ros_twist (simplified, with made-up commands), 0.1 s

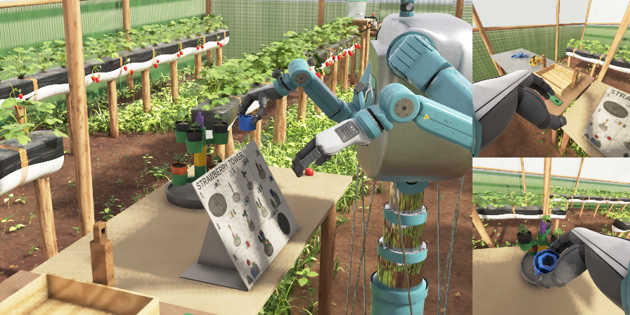R 494 -160 1035, 41 41 -82, 71 -70 0, 51, tips 15 11 124, 21 77 125, 4 77 125. L 280 522 1111, 49 -41 -76, -65 -76 0, 53, tips 15 -13 124, 21 -81 125, 4 -81 125. Base. Camera 258 1781 1520, 13 -94 -30, -99 -14 0

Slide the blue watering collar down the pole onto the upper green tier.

right_twist: {linear: {x: 0.147, y: -0.109, z: 0.146}, angular: {x: 0.00, y: -0.04, z: -0.49}}
right_gripper: {position: 0.036}
right_thumb: {thumb_x: 0.000, thumb_y: 0.000, thumb_z: 0.000}
right_index: {index_x: 0.000, index_y: 0.000, index_z: 0.000}
right_middle: {middle_x: 0.000, middle_y: 0.000, middle_z: 0.000}
left_twist: {linear: {x: 0.000, y: 0.000, z: 0.000}, angular: {x: 0.00, y: 0.00, z: 0.00}}
left_gripper: {position: 0.053}
left_thumb: {thumb_x: 0.000, thumb_y: 0.000, thumb_z: 0.000}
left_index: {index_x: 0.000, index_y: 0.000, index_z: 0.000}
left_middle: {middle_x: 0.000, middle_y: 0.000, middle_z: 0.000}
cmd_vel: {linear: {x: 0.000, y: 0.000}, angular: {z: 0.00}}
